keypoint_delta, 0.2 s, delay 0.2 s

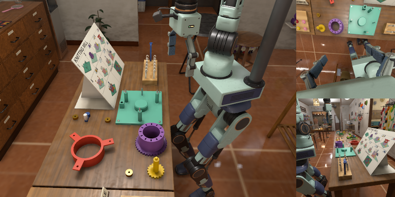R 110 393 671, 0 100 0, -30 0 95, 138. Base. Camera 1573, 0 63 78, 100 0 0

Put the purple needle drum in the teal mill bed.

R497509497
